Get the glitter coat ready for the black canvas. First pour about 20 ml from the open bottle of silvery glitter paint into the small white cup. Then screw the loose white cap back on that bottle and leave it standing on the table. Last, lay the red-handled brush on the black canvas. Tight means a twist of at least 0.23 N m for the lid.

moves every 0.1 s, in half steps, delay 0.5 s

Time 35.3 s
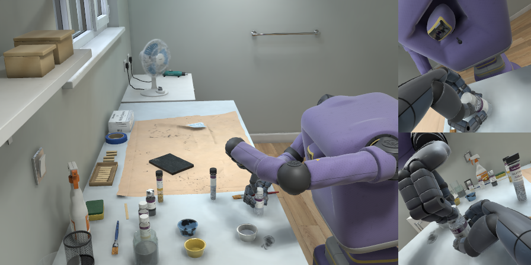C520 R547696586514538408401496484026t517517605i526560606m507560606e603697693 L548682586500600501414501450018t517479605i526445606m507445606e561634514

Rt503534487 L500498498500496502500t500503500i500496500m500496500
L500500498500452502500t500506500i500491500m500491500
L502498498500410500500t500509500i500488500m500488500e521492429
L502496498500396500500t500505500i500492500m500489500
L502496500502400500500m500495500e529470435
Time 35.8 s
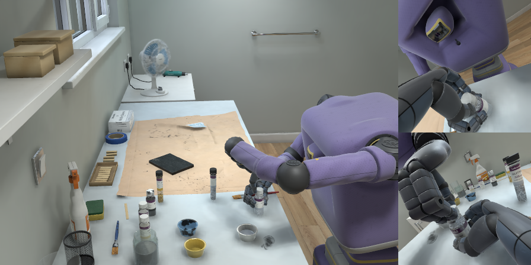C520 R547696586514538408401496484026t517518605i526560606m507560606e603697693 L548682586500600500411500454021t517481606i526445606m507445606e561634515

L502496502502414500500t500499500m500499500e526456451
L502496502502430500500m500501500
L500498502502440500500
L500496500502442500500e512458489
L502496500500444500500
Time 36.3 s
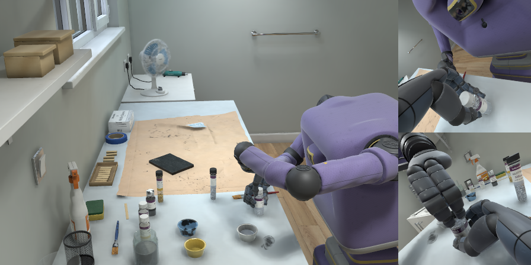C520 R547695586514538408401496484026t517518605i526559606m507560606e602698693 L547682585499600499456499410041t517488606i526432606m507432606e565632503

L502496502500448500500e504460506
L502498502500450498500e501470512
L502498500500450498500
L502498500502446500500
L502498500502438500500
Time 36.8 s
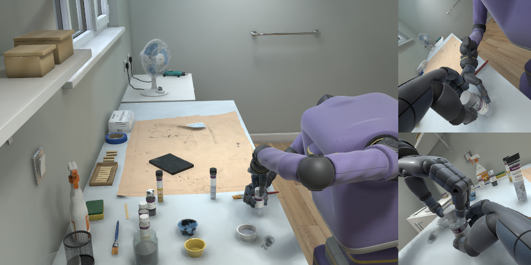C520 R547695586514538408401496484026t517518605i526559606m507560606e602697693 L547682585499600500517500401040t517488606i526432606m507432606e570620494

L500496500502430500500
L500496502500424502500e478510537
L502498502500414500500
L502498502502402500500e467506573
L502498498502394500500
